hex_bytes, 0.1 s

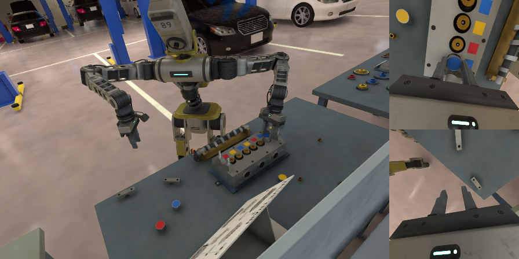R -330 537 715, 0 100 0, -5 0 -100, 35. L 260 642 801, -22 96 -15, -55 0 84, 34. Base. Camera 758, -8 57 82, 99 14 0

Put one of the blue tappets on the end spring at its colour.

800800800800800800AEE7FC802828800800800FF6800800800
